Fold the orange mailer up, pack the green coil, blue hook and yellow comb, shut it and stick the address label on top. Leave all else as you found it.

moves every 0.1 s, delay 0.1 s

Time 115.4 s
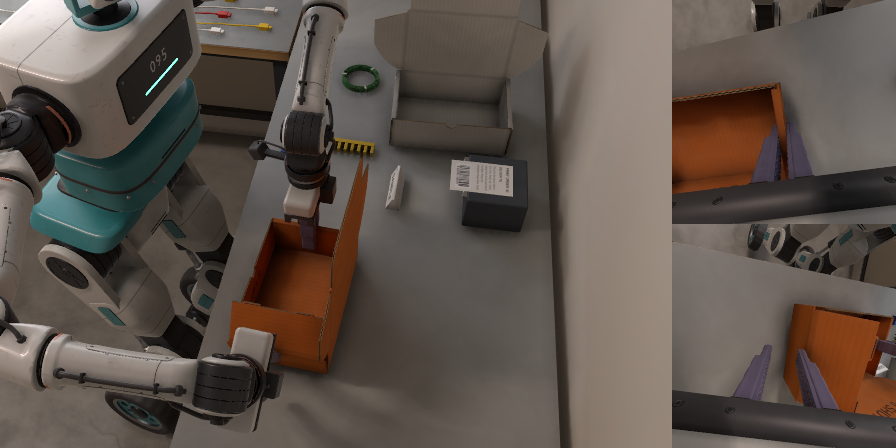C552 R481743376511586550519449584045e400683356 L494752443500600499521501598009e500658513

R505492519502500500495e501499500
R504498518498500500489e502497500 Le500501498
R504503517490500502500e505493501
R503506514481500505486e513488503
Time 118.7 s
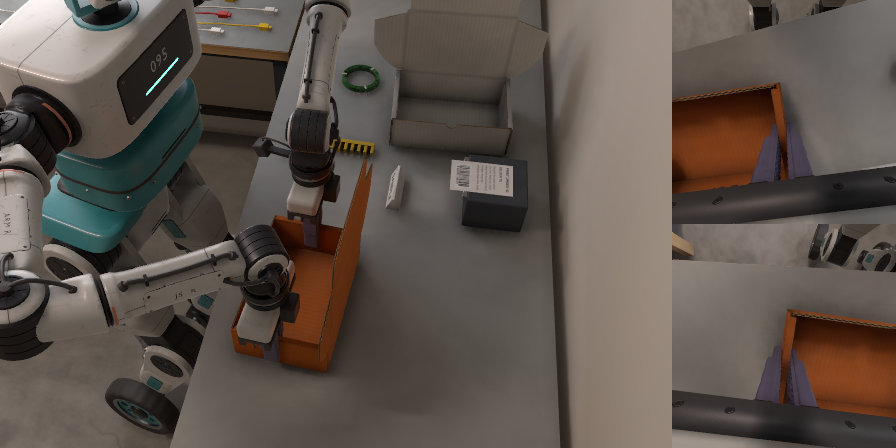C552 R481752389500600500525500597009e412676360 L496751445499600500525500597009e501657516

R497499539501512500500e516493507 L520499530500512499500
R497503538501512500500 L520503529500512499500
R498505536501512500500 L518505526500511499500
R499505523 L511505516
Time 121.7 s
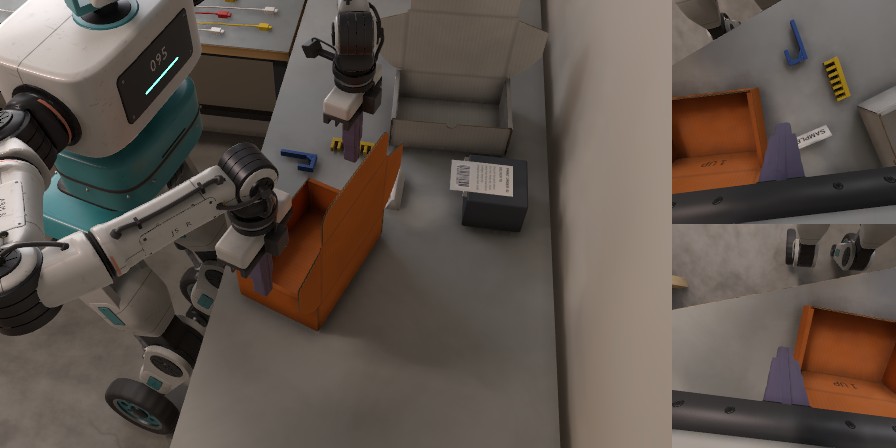C552 R477729401500600501544499590000e415667362 L513730478500600499545501589000e503649549

R489491449499494500500 L522496557501497500500e491506550
R492495466499496500500 L522496557501497500500e488508548
R497499487 L521495556501497500500e486510545
L522496557501497500500e484511542
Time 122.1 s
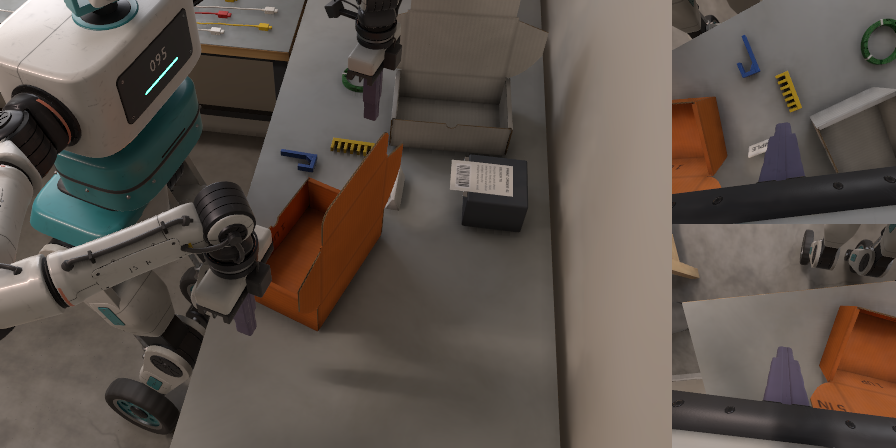C552 R473726383501600501538499593000e402669358 L523728503500600499541501591000e500652572

L521496555501497500500e484512537
L514497537e489508523
L505499514501499500500
hold
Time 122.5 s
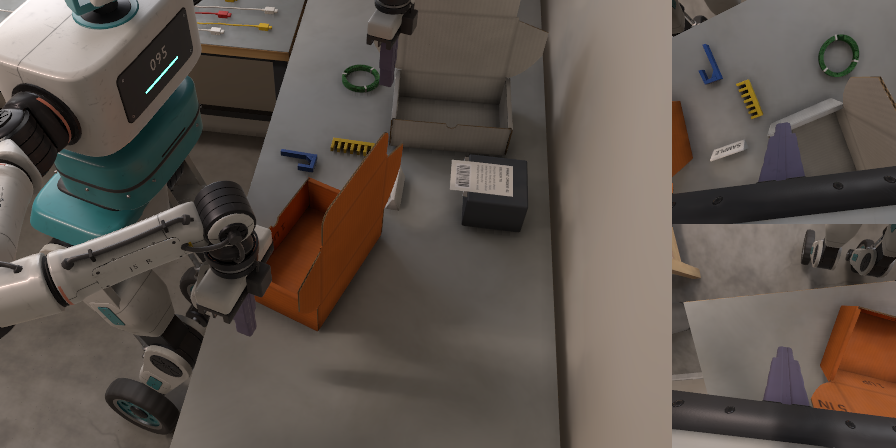C552 R473726383500600500538500593000e402669358 L530726522500600499538501592000e493657588

hold
hold
hold
hold
R501499501 L499499500
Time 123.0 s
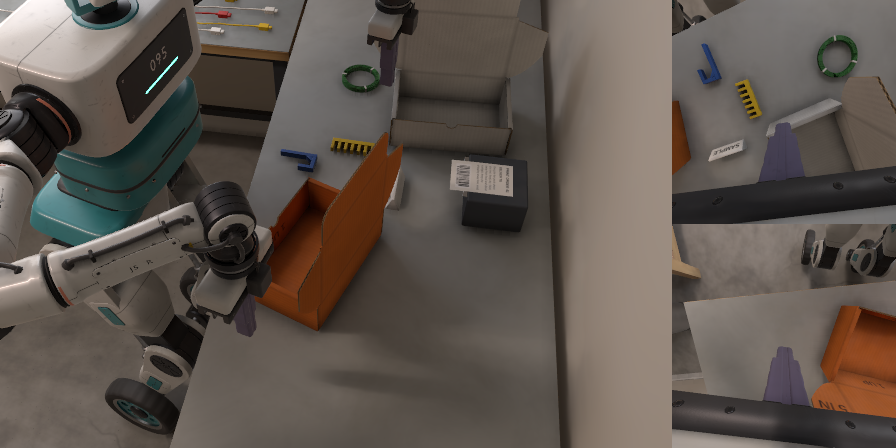C552 R473726383500600500538500593000e402669358 L530726522500600500538500593000e493656587

L498499500
hold
hold
hold
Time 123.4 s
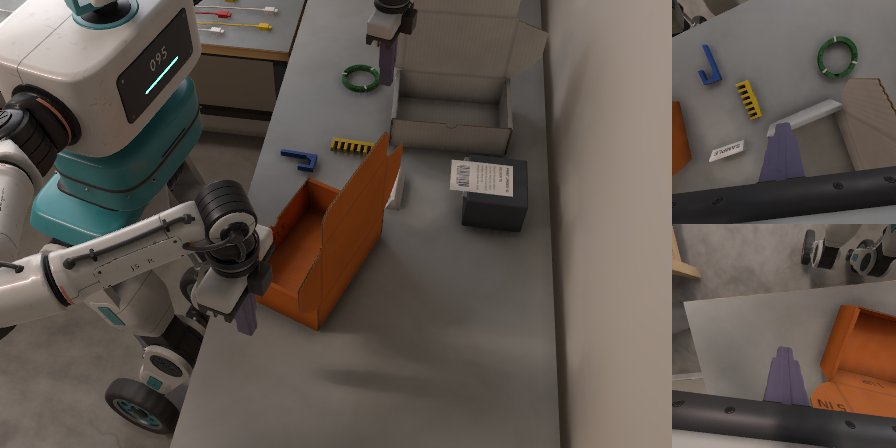C552 R473726384500600500538500593000e403669358 L530726522500600500538500593000e493656588

B495500497
B483500487
B468501476
R496499500500500500500 B459501469
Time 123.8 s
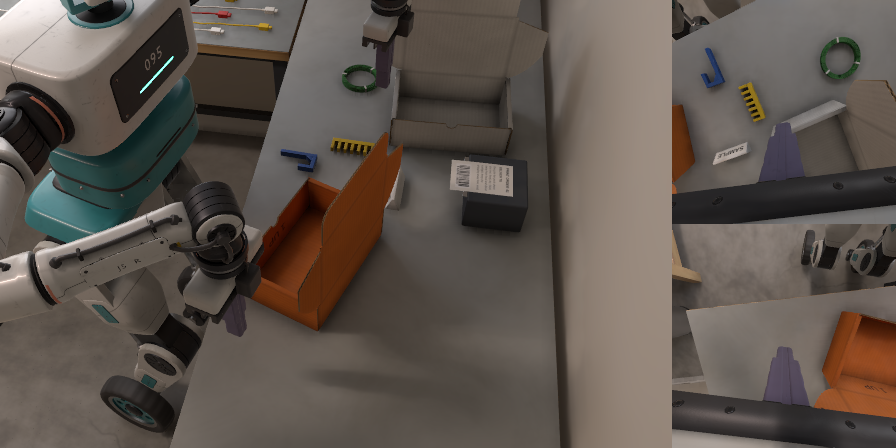C552 R463726383500600500541500591000e391669361 L524726520499600500541500591000e490656587

B459501470
B469501477
B486500489
R503501500
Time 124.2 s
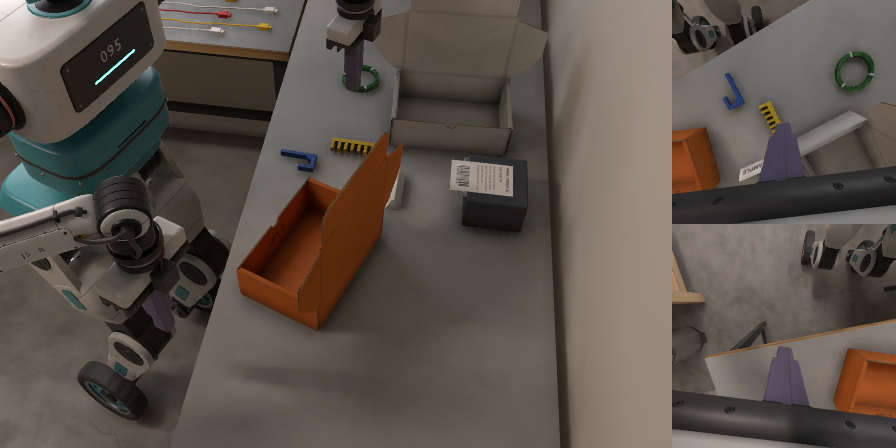C552 R441725385500600500548500588000e369669368 L512726517500600500548500588000e484656586

hold
L501500500
L499499501
hold
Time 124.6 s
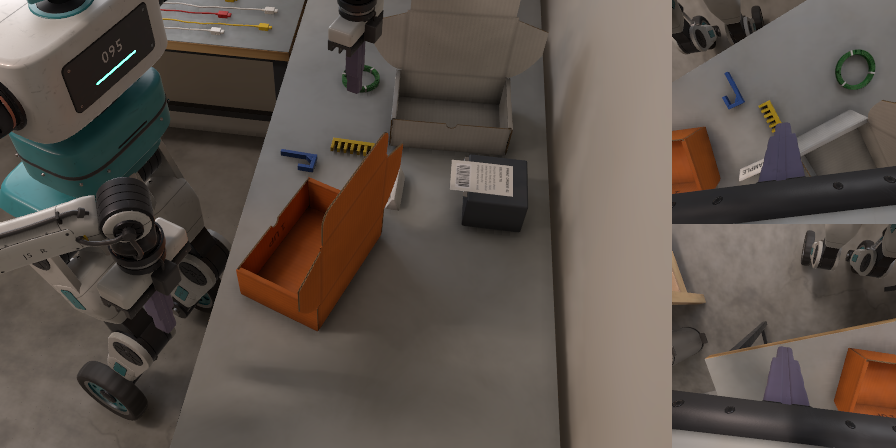C552 R443726385500600500548500588000e370669367 L514726517500600500547500588000e484656586

hold
L495506523500498500540
L489511546500496500540
L491512555500495500540
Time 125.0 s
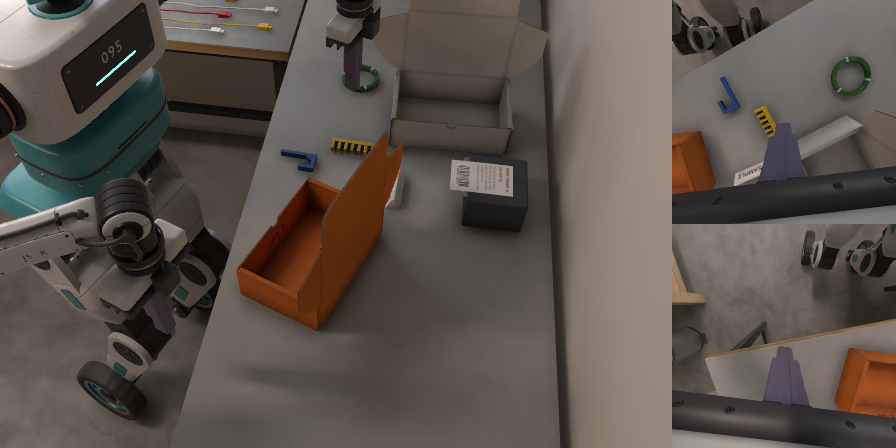C552 R443726385500600500548500588000e370669367 L511728527500600500545500589000e480661595

L497510555500495500540
L503509554500495500540
L507511553501495500540
L515517547501495500540
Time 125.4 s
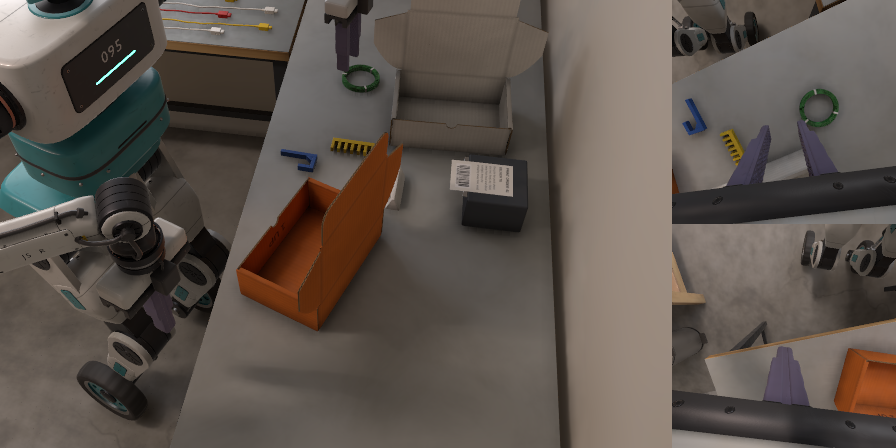C552 R443726385500600500548500588000e370669367 L511732548500600499539501592052e470672608

L521522538501496500540
L515516522501498500530
hold
L501500500
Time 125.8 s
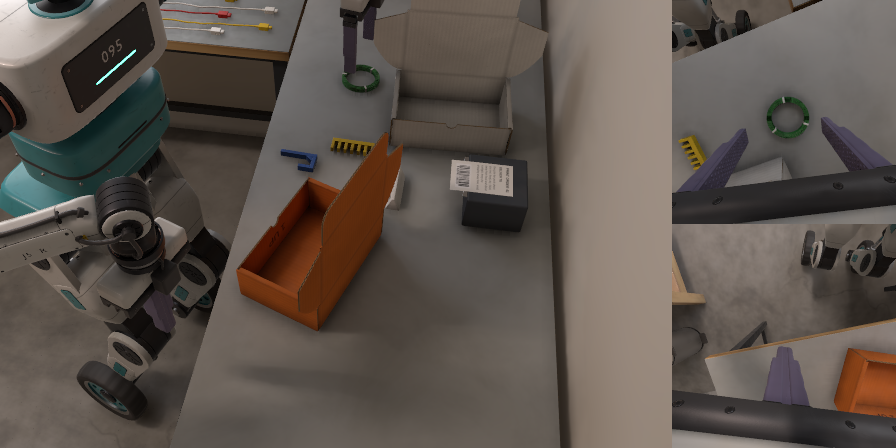C552 R443726385500600500548500588000e370669367 L518739561500600499534501594111e464680614

hold
L501500500
hold
L501508501
L503524503500502500500
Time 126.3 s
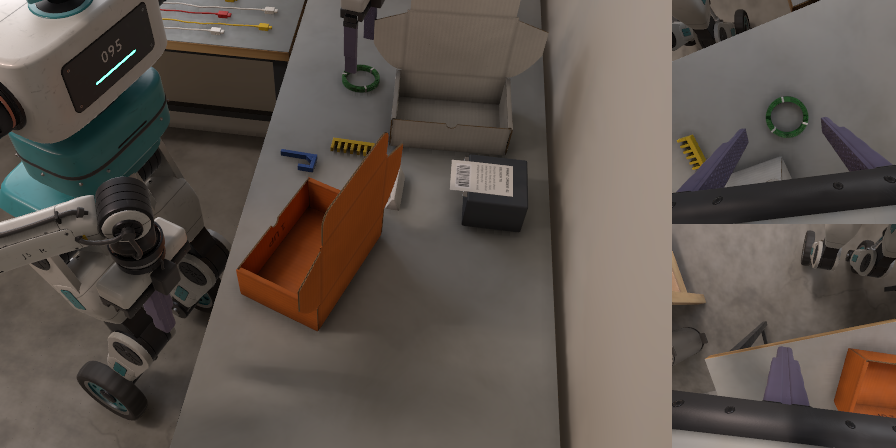C552 R443726385500600500548500588000e370669367 L518739561500600500534500594111e464680614

L503535504
L502538502500501500500
L501531501
L500519500
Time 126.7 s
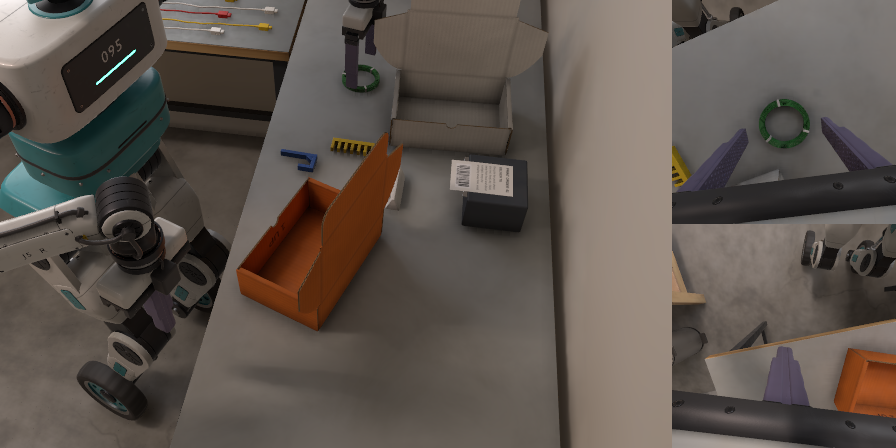C552 R443726385500600500548500588000e370669367 L519753562500600500536500593111e464681614

L500508500
hold
hold
L500500500500500500460
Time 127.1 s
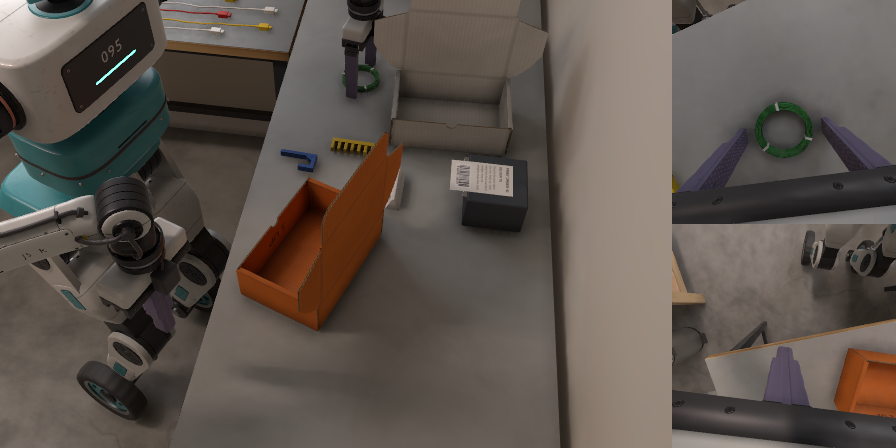C552 R443726385500600500548500588000e370669367 L519758562500600500536500593111e464681614

L500500500500500500460
L500500500500500500460
hold
L500500500500500500460
L500500500500500500490
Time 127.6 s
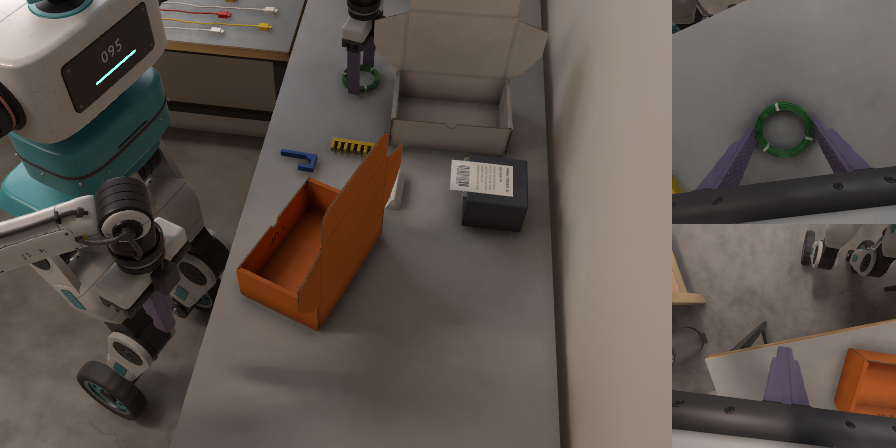C552 R443726385500600500548500588000e370669367 L519758562500600500536500593084e464681614

L500500500500500500490
L500500500500500500490
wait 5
L493480499500502500500
L484462495500504500500
L474465482500507500500
L470476469500510501500
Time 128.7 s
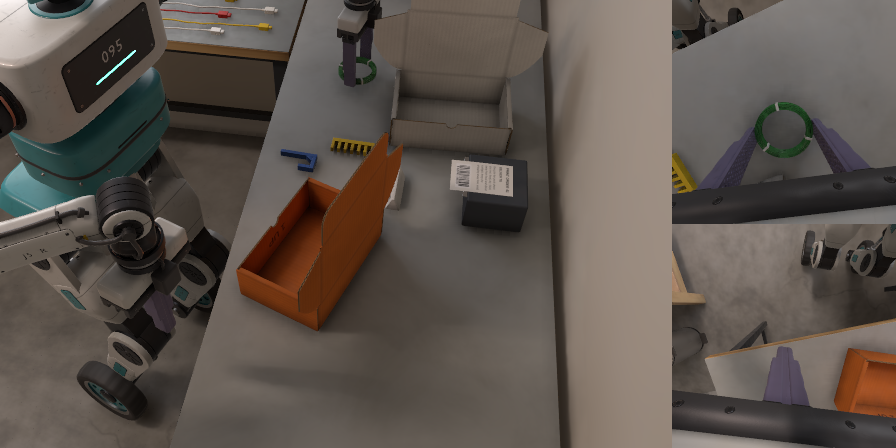C552 R443726385500600500548500588000e370669367 L516750561501600500539500592084e462682615

L479481457501511501500
L489482450500511501500
L494485446500511501500
L495489445499511501500
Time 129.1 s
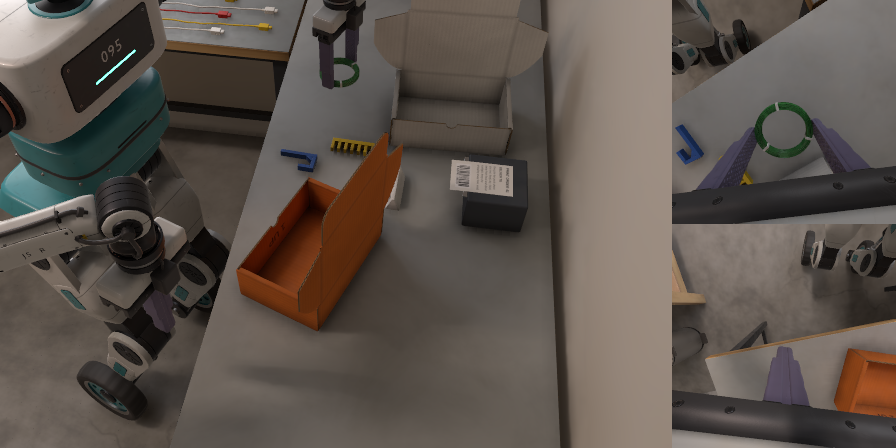C552 R443726385500600500548500588000e370669367 L507740544501600501553499585084e470676609

L495492445499512500500
L495493445499512500500e527478458
L495493445499512500500e524479455
L496493445499512500500e521484453
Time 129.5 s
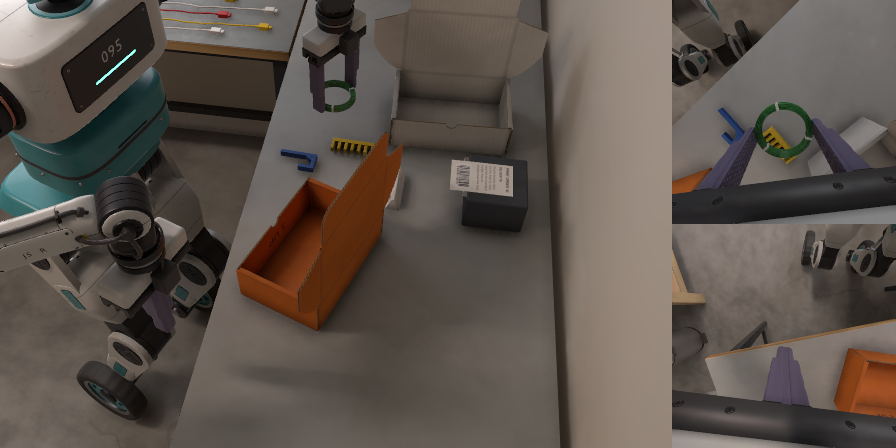C552 R443726385500600500548500588000e370668367 L504735517500600501569499572084e486663586

L495493445499512500500e517486452
L495493445499512500500e514488450
L495493445499512500500e511492448
L495494445499512500500e507494448
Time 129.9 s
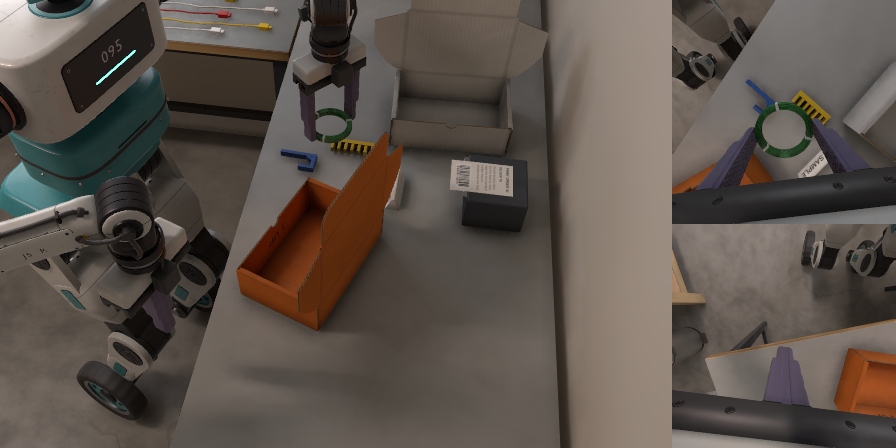C552 R443726385500600500548500588000e370668367 L502733495500600501580500560084e492658569

L496496445499512499500e504498448
L496498445499512499500e500499448
L496503445499512500500
L497509447499512500500
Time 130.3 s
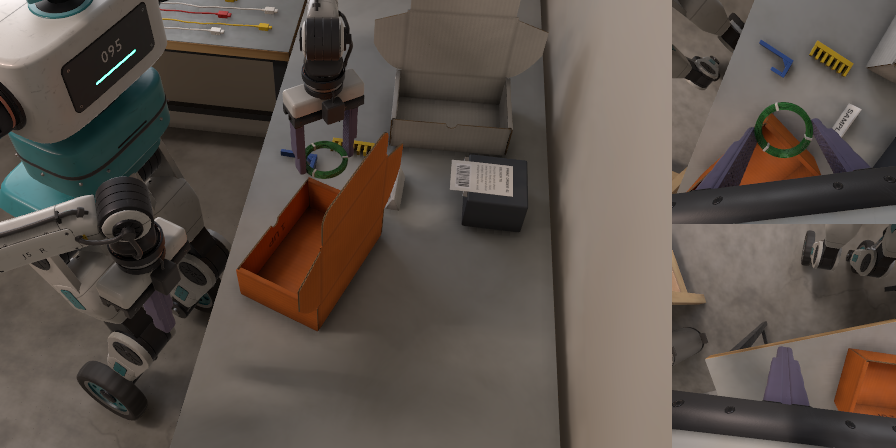C552 R443726385500600500548500588000e370669367 L500731467500600501591500542084e493658538

L498522455499510499500
L499535465499508499500
L501547481e499523479
L501551495e502522492
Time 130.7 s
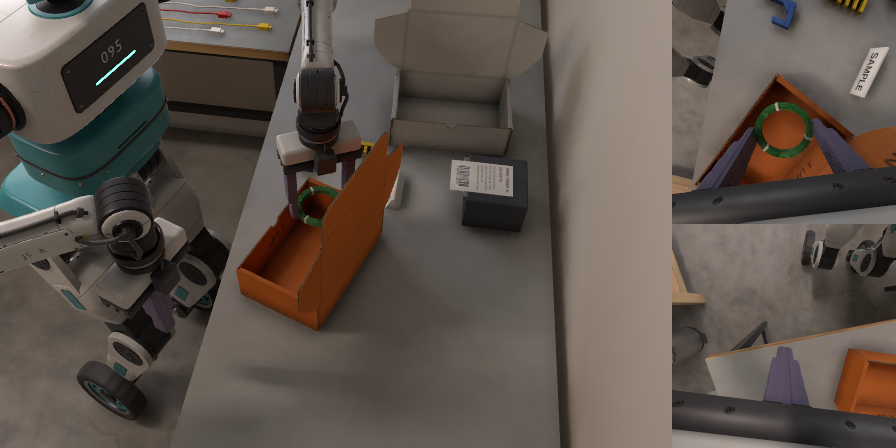C552 R443726385500600500548500588000e370669367 L498740450500600501596500529084e492664524

L501538501
L501520502500500500511
L501508501500500500500
hold
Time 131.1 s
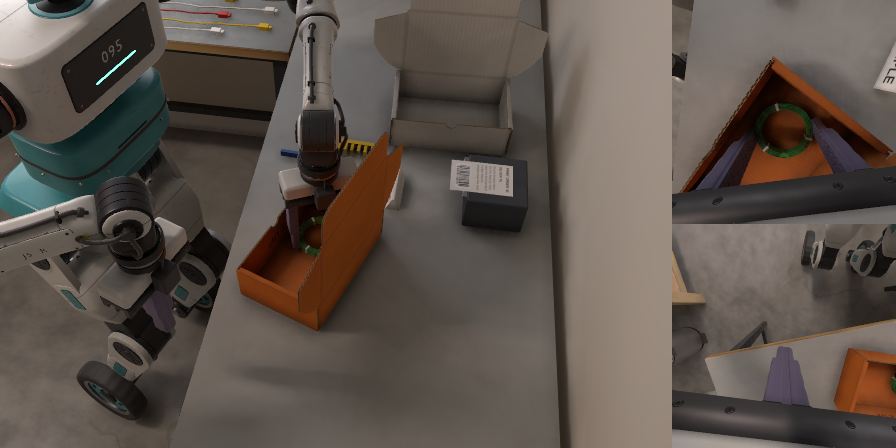C552 R443726385500600500548500588000e370669367 L498757449500600500596500528084e492672521

hold
hold
hold
L500474500
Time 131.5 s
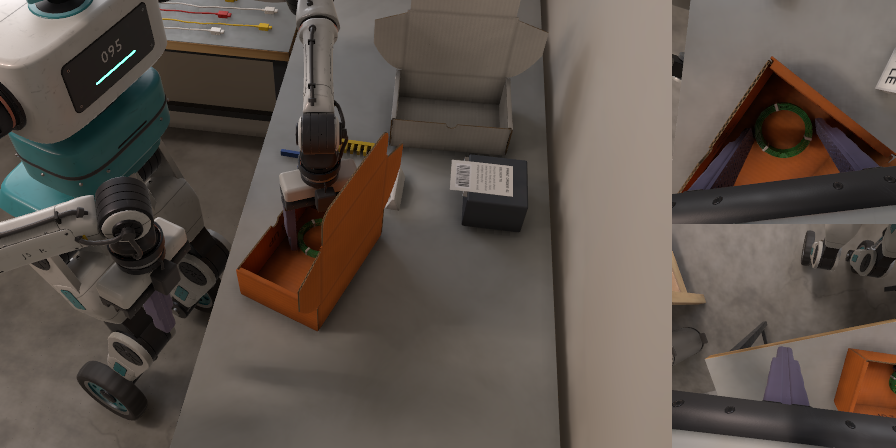C552 R443726385500600500548500588000e370669367 L498757449500600500596500528095e492672521

L500450502500499500471
L498447510500495500500e498470513
L496458520500490500500
L495476532500480500500
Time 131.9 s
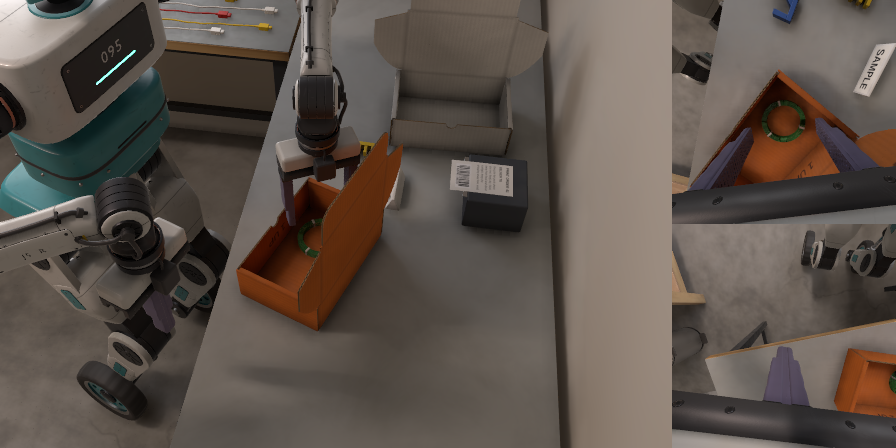C552 R443726385500600500548500588000e370669367 L498738451500600499594500533094e492664525

L493492542501471501500
L492499548501468501500e503488543
L492502550501467501500
L492505550500467501500
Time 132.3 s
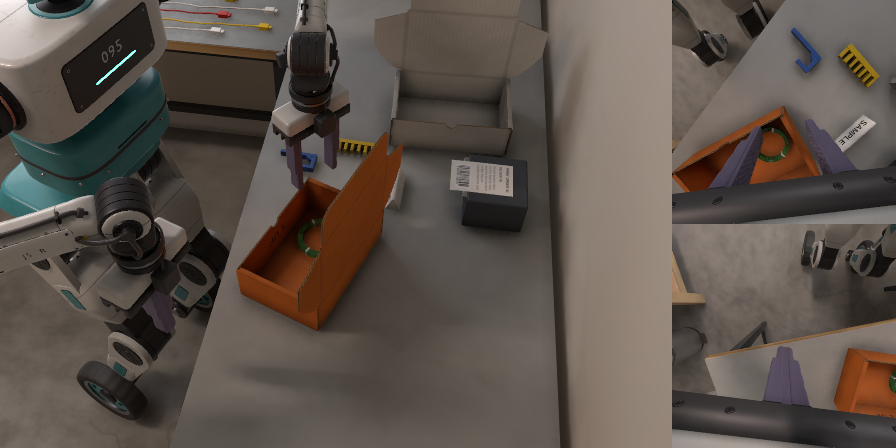C552 R443726385500600500548500588000e370669367 L494734473500600500567500574066e493656548

L492508550500467501500
L492511549501467500500
L492512545501470500500e492501540
L495508527501481501500
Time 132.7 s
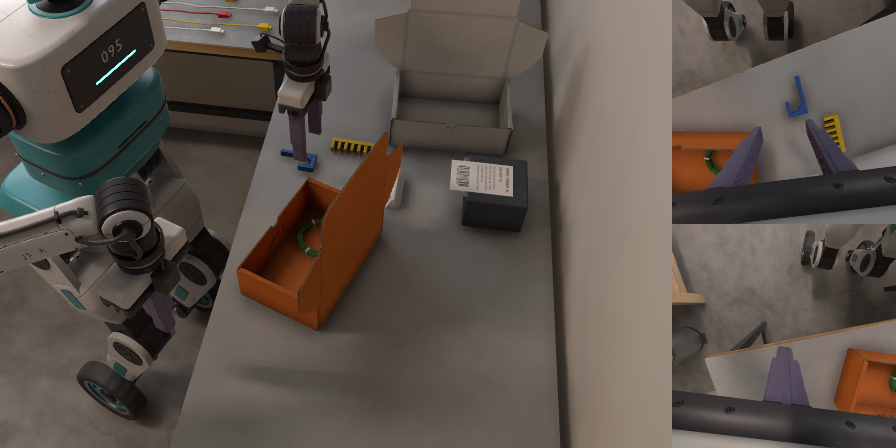C552 R443726385500600500548500588000e370669367 L491739494501600499524500597066e491656569

L498503509
hold
hold
L500516501500502500500
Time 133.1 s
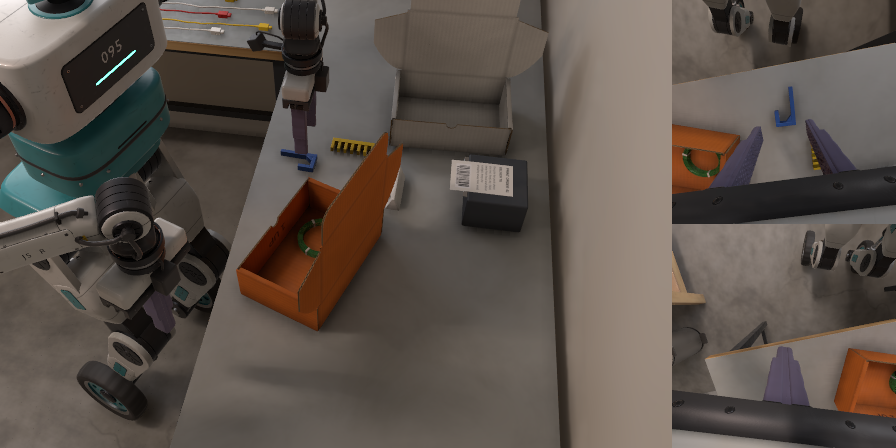C552 R443726385500600500548500588000e370669367 L490739497500600500518500598066e491656570

L501532502500504500500
L502538502500504500500
L501536500e506513493
L500525500e504508494
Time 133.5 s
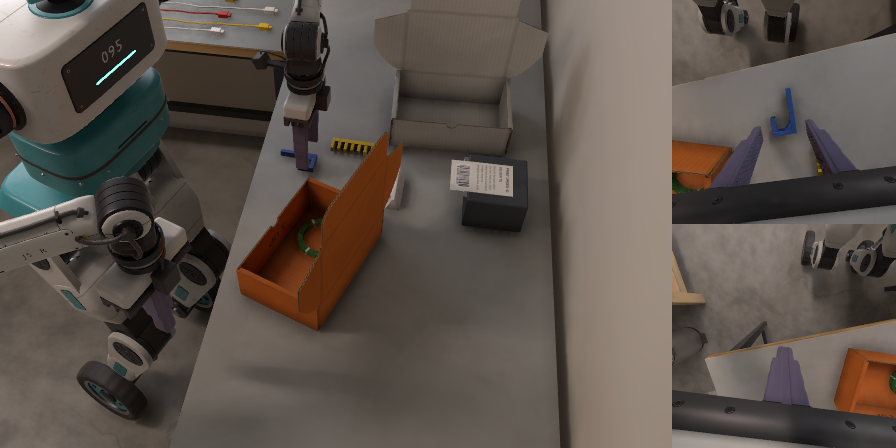C552 R443726385500600500548500588000e370668367 L491755497500600500523500597066e493663568

L500513500e502505497
Le500501499
L500501500
hold
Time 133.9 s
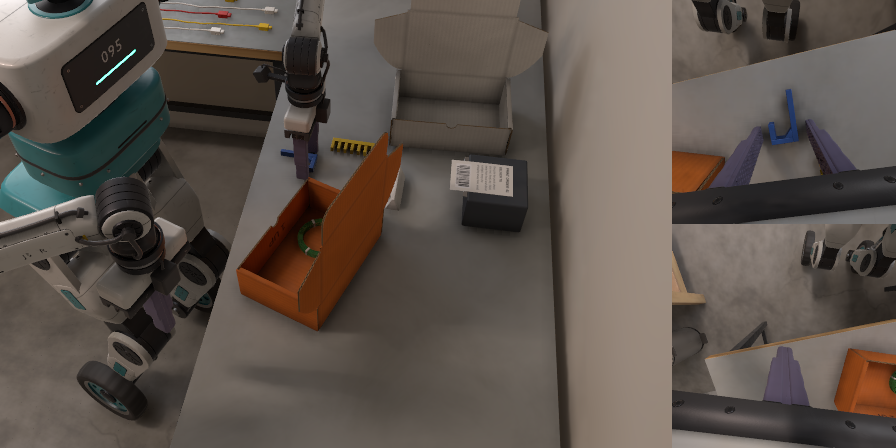C552 R443726385500600500548500588000e370669367 L491758497500600500522500597066e494664567

L500499500500500500460
L500500500500500500460
L500500500500500500460
L500500500
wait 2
L500500500500500500460
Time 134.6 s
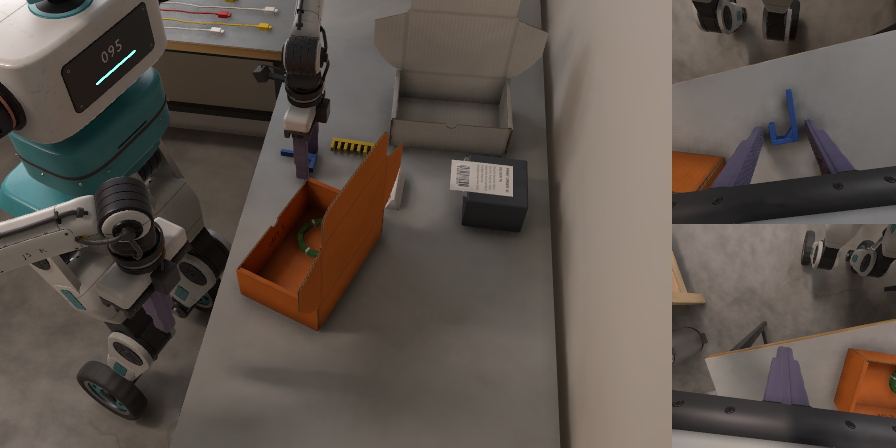C552 R443726385500600500548500588000e370669367 L491758497500600500522500597053e494664567

L500500500500500500490
L500500500500500500490
L500500500500500500490
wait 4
L500478494500501500500
L500456487500502500500
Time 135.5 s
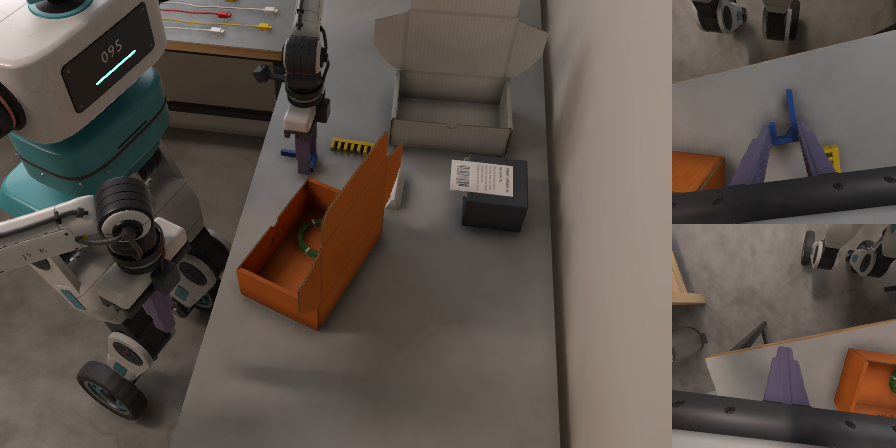C552 R443726385500600500548500588000e370669367 L491757497500600500523500597039e494664567

L500452476500503500500
L500459465500505500500
L500469456501506500500e500483459
L499479451500506500500e499487453
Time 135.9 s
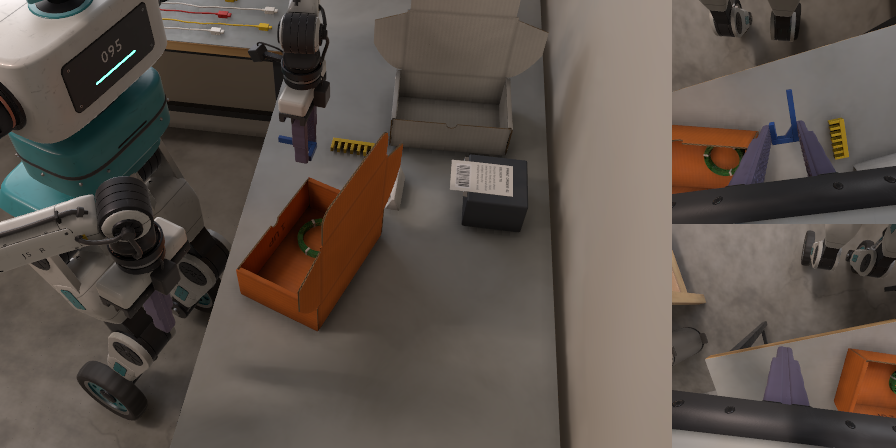C552 R443726385500600500548500588000e370669367 L491737485500600500529500596039e493656561

L500489447499506500500e498496450
L500498446499506500500e497504449
L500502445499506500500e494507447
L500502444499506499500e490509447
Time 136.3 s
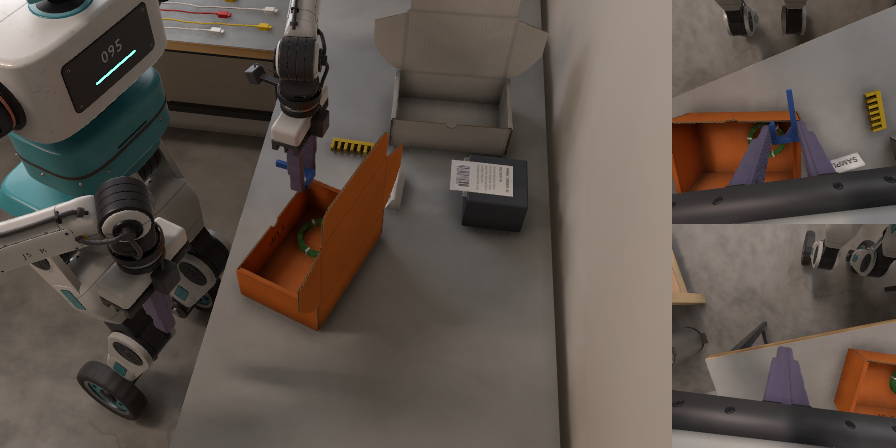C552 R443726385500600500548500588000e370668367 L490733458499600501539500592039e491654532

L500502444499506499500e486512447
L500505446499506499500e482514448
L501516453499505499500e482520454
L501530462499504499500e484526463
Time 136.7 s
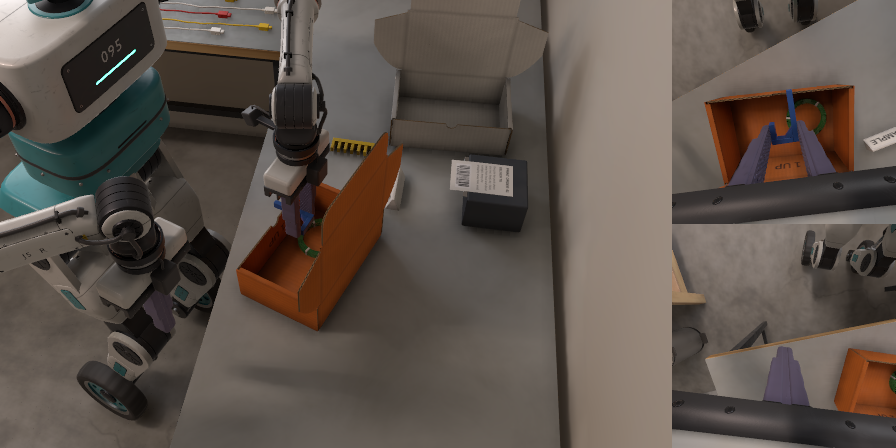C552 R443726385500600500548500588000e370668367 L490735437499600501546499589039e485659514

L502544478e492528479
L502550493e500526492
L502538500
L501521501499500500511
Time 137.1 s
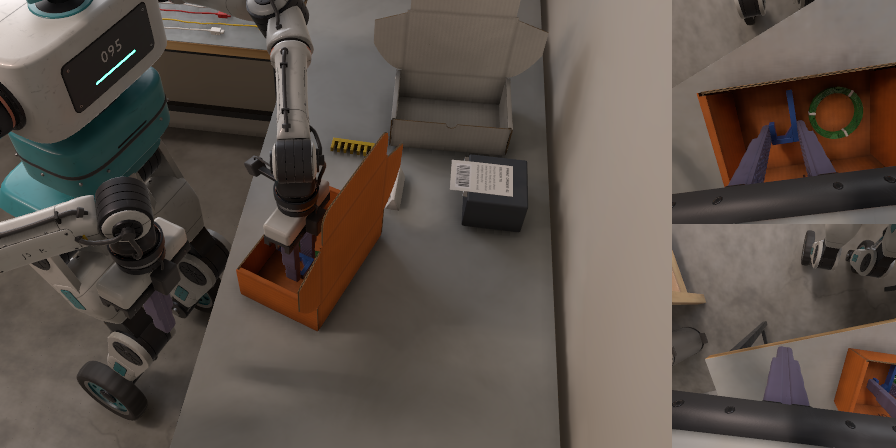C552 R443726385500600500548500588000e370668367 L490755429500600500548500588039e481672502

L500509501
hold
L501500500
hold
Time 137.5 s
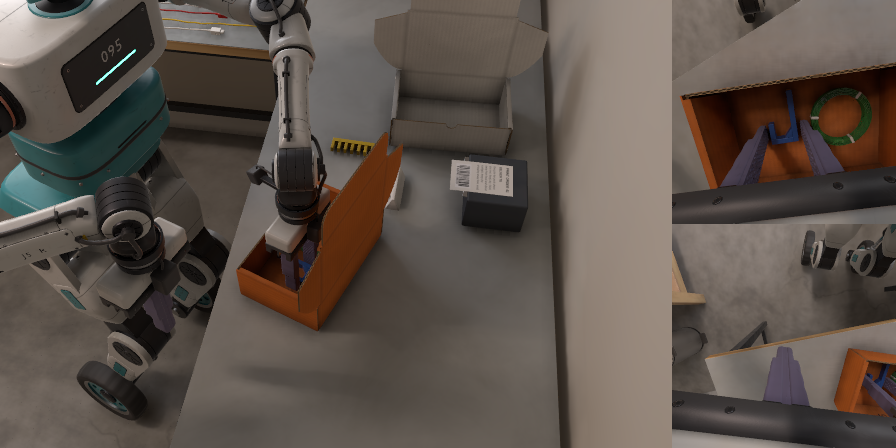C552 R443726385500600500548500588000e370669367 L490757429500600500548500588050e482674502

hold
hold
L500476500
L500452502500500500504
L503446511500499499500e502467512
